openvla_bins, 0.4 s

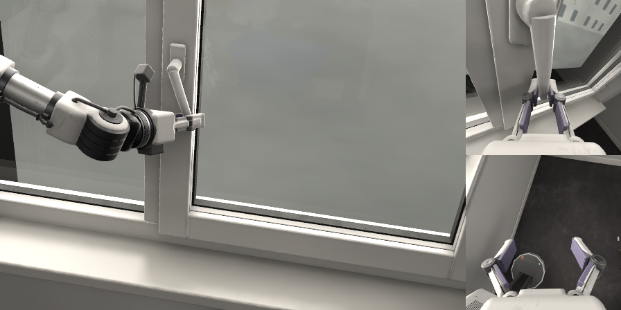R -239 311 502, 48 65 59, 17 59 -79, 96. L -76 -65 1210, 59 -15 79, 80 12 -58, 17. Camera 1929, 7 -86 -50

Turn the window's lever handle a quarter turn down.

128 128 128 128 128 128 255 111 128 131 135 108 166 0
